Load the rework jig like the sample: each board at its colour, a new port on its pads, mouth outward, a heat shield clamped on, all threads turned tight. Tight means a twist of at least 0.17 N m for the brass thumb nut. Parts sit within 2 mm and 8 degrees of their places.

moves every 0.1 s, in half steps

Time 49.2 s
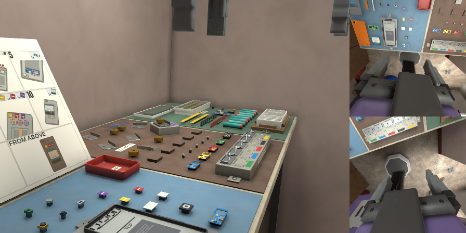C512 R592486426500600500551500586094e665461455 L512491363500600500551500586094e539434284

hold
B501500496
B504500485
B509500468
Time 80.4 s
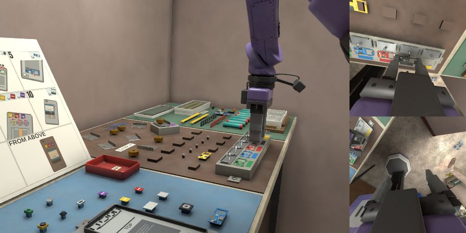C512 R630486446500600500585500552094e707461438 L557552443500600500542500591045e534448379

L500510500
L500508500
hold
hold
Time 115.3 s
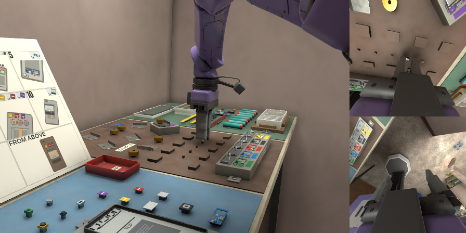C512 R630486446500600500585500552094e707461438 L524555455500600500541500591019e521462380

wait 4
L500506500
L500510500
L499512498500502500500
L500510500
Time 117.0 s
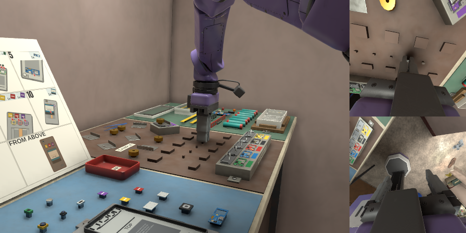C512 R630486446500600500585500552094e707461438 L524558455500600500541500591007e521463381

L500474500500500500505
L504456498
L511444495
L532448484
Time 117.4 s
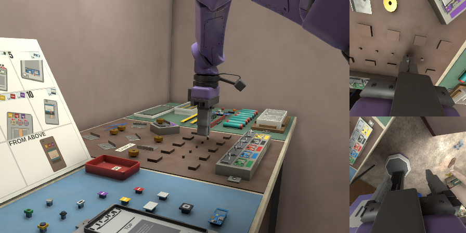C512 R630486446500600500585500552094e707461438 L524552455500600500541500591007e522460379

L556460474e511456481
L585476464e518454482
L607488455
L620496449499500498500
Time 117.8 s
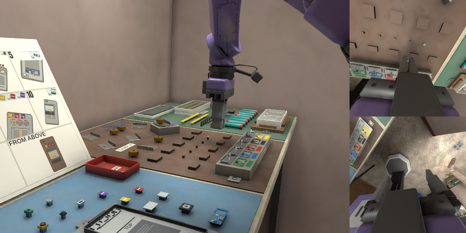C512 R630486446500600500585500552094e707461438 L535547450499600500541500591007e525452377

L621500448
L606506453
L588512460
L559518475
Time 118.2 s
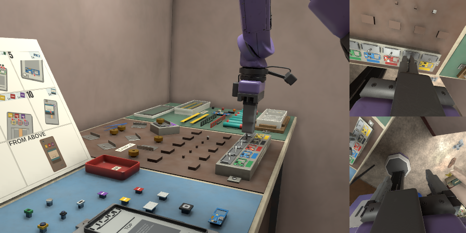C512 R630486446500600500585500552094e707461438 L551547443500600500541500591007e532446376

L535522485
L515520495
L505514497
L502508499
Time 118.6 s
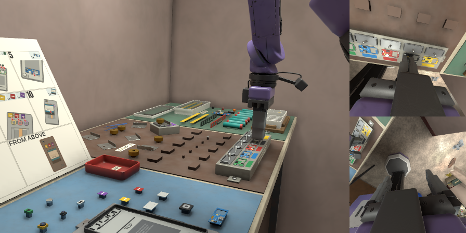C512 R630486446500600500585500552094e707461438 L557551441500600500541500591007e534446377

L500504500
hold
hold
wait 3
L500504500e494506501
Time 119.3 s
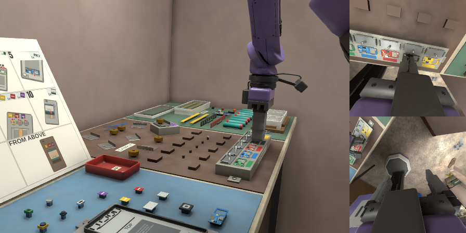C512 R630486446500600500585500552094e707461438 L557551441500600500541500591007e534446377

L502508499
L502510499
L500508500
L500506500
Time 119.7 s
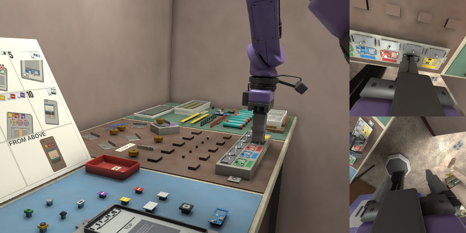C512 R630486446500600500585500552094e707461438 L558552441500600500541500591007e534447378

L500504500
hold
hold
hold
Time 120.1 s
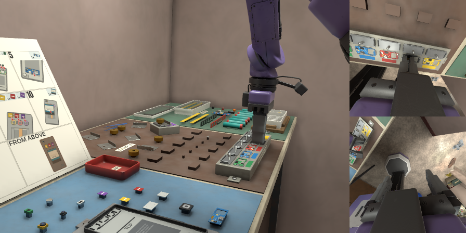C512 R630486446500600500585500552094e707461438 L558553441500600500541500591007e534448378

L499500498500500500510
L499500498500500500506
hold
L500500500
hold
L500496500
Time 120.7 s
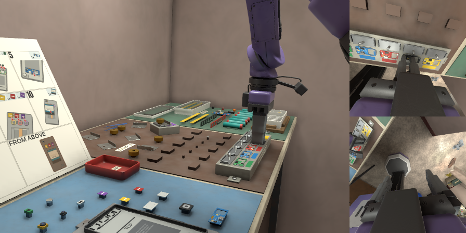C512 R630486446500600500585500552094e707461438 L558553441500600500541500591013e534448378

L500490500
L500478500
L494470505
L482468513
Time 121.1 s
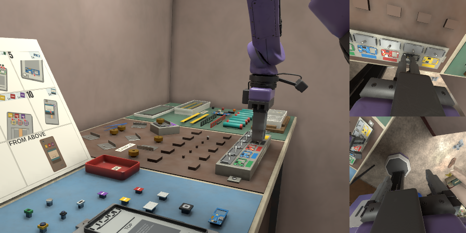C512 R630486446500600500585500552094e707461438 L557550441500600500541500591013e534446377

L462474531
L435484553
L413492573500500500506e471550522
L397498585e468566530
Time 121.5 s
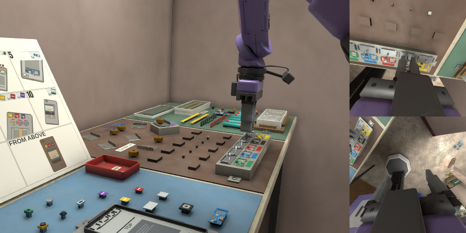C512 R630486446500600500585500552094e707461438 L549547448500600500541500591019e531449378

L394500587e474574533
L396502583e484576535
L414512570e493574535
L437528552e500568531
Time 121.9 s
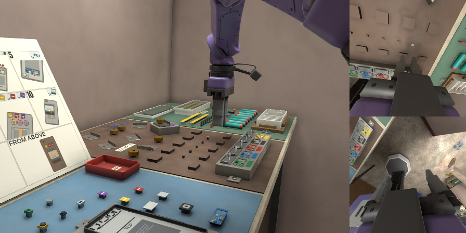C512 R630486446500600500585500552094e707461438 L533547461501600500541500591019e527461383

L461540533e500556522
L479542517
L492536506
L496524502
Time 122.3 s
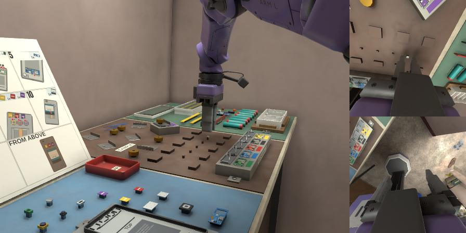C512 R630486447500600500585500552094e707461438 L528553465500600500541500591019e528469387

L500514500
L500508500
hold
hold
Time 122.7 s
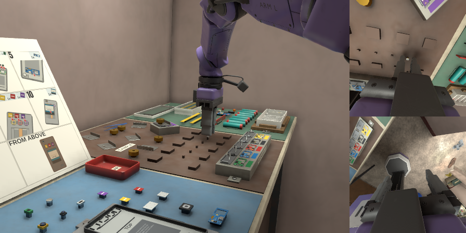C512 R630486446500600500585500552094e707461438 L528555465500600500541500591019e528470387

hold
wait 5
L500504500
L500510500
L500512500
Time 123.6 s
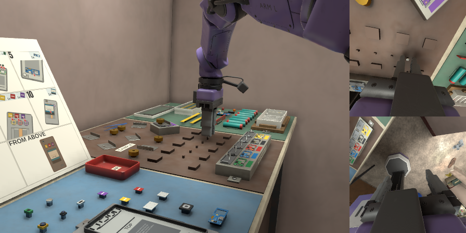C512 R630486446500600500585500552094e707461438 L528556465500600500541500591019e528470387

L500510500
L500506500
hold
hold
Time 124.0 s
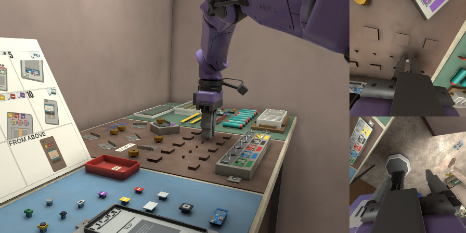C512 R630486446500600500585500552094e707461438 L528557465500600500541500591019e528471387

L502500499500500500488
hold
L500500500
hold
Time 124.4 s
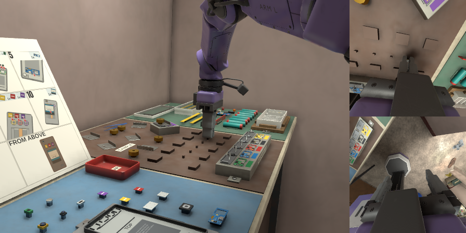C512 R630486446500600500585500552094e707461438 L528557465500600500541500591007e528471387

L500498500500500500497
L500488500500500500505
L502476499
L504456498
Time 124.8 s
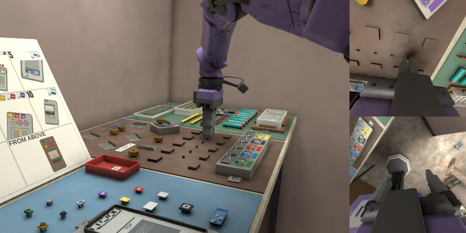C512 R630486447500600500585500552094e707461438 L528555465500600500541500591007e528470387

L511444495
L532448488
L557460480
L588478471e521452489
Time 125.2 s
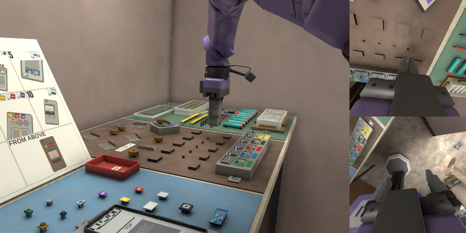C512 R630486446500600500585500552094e707461438 L532548464500600500541500591007e529464385

L612488464e530452489
L625496459e538454492
L627500458e545460495
L612506464e542470499
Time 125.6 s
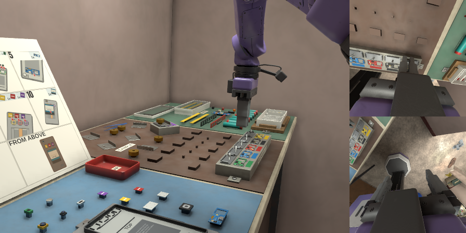C512 R630486446500600500585500552094e707461438 L553547457500600500541500591007e534456384

L592512469
L562518480
L536522486
L515518495
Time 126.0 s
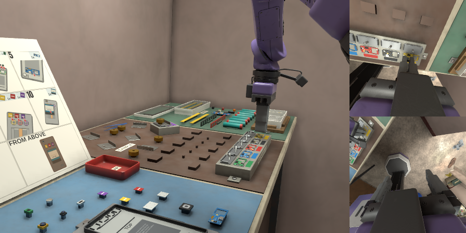C512 R630486446500600500585500552094e707461438 L563549454500600500541500591007e540454384

L505514497
hold
L500504500
hold
hold
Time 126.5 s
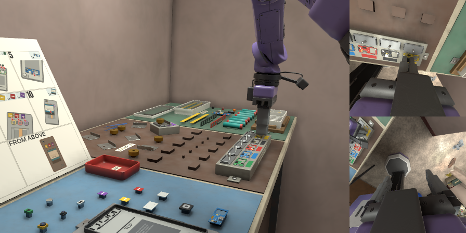C512 R630486446500600500585500552094e707461438 L563551454500600500541500591007e540455385

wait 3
L500506500
L500510500
L500512500
hold
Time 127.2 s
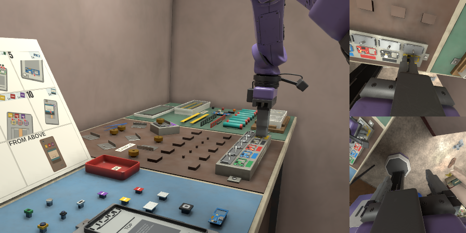C512 R630486446500600500585500552094e707461438 L563552454500600500541500591007e540455385

L500504500
L499502498
L499502498
hold
hold
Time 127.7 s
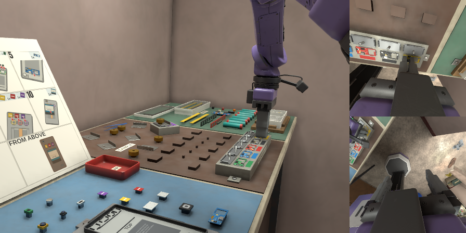C512 R630486446500600500585500552094e707461438 L563553454500600500541500591007e540455385

L500500500500500500510
L500500500500500500506
hold
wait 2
L500498500
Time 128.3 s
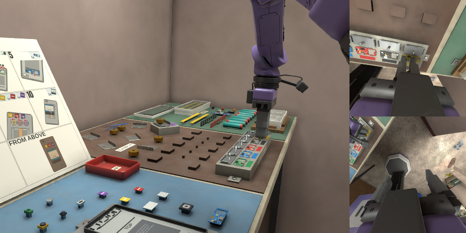C512 R630486446500600500585500552094e707461438 L563553454500600500541500591013e540455385

L500490500
L500478500
L496464500500502500500
L490454498500504500500
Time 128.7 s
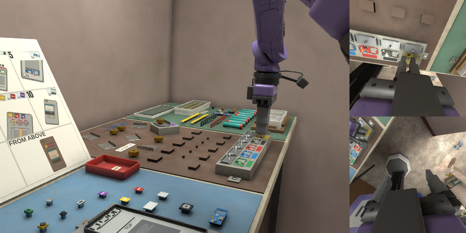C512 R630486446500600500585500552094e707461438 L563549454500600500542500591013e540454384

L469456496500506500500
L438466493500510500500e457488477
L405480490500512500500e440496474
L377492488500516500500e425504471
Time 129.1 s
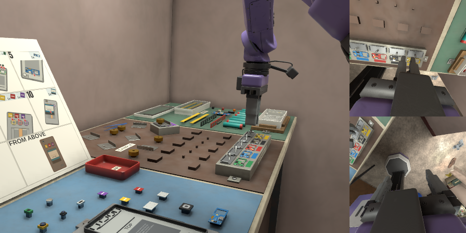C512 R630486446500600500585500552094e707461438 L553544453500600501547499588013e535451381

L362498484500518500500e421510468
L355500483498522501500e420516466
L353500484498524501500
L353500484500524500500
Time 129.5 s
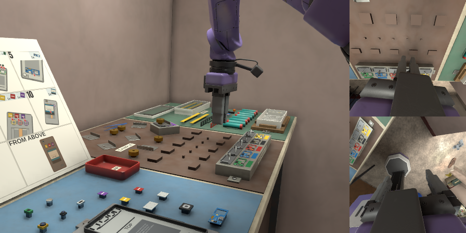C512 R630486446500600500585500552094e707461438 L531544451500600500557500582013e522453376

L352502483500526500500
L352500483501526502500
L352500483501526502500e443536471
L352500483501524502500e447540475
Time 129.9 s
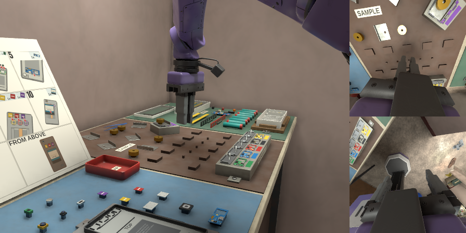C512 R630486446500600500585500552094e707461438 L510544449500600500567500574013e512458371

L352500483500524500500e453546481
L352500483498522501500e461550486
L353500484498522501500e470554495
L355500483501520502500e473558500
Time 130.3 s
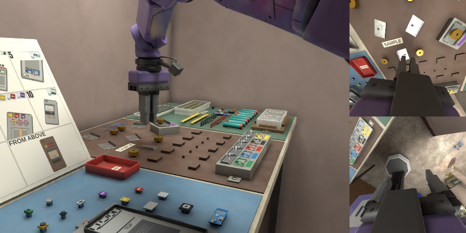C512 R630486446500600500585500552094e707462438 L484544446501600500577500564013e505466368

L365504485501516502500
L383508485501512502500
L411524489501508502500
L444542495
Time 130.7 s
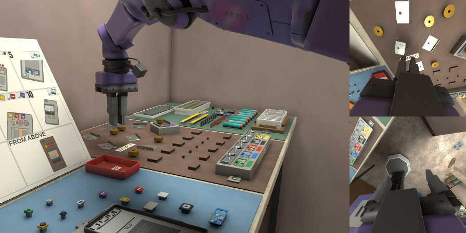C512 R629486446500600500585500552094e707461438 L466546444501600500581499559013e503475370

L470554499
L487552500
L496540500
L498526501
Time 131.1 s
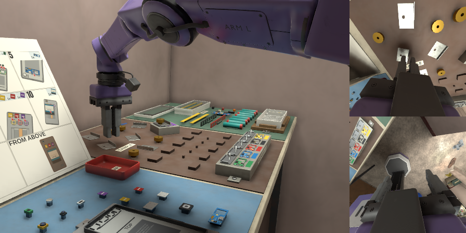C512 R630486447500600500585500552094e707461438 L463554444500600500581500558013e504481372

L500514500
L500508500
hold
hold
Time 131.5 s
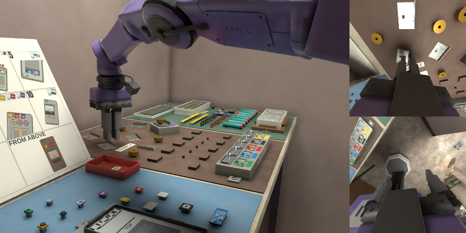C512 R630486446500600500585500552094e707461438 L463555444500600501581500558013e504482372

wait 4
L502506499
L503514501498502501500
L502518499
L503518501
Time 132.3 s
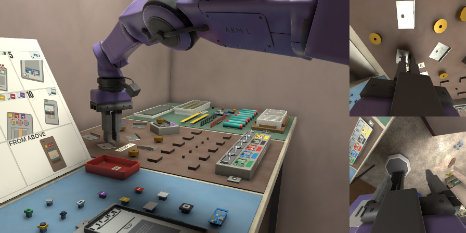C512 R630486446500600500585500552094e707461438 L463556444500600500581500558013e504483372

L502512499
L502508499
L500506500
hold
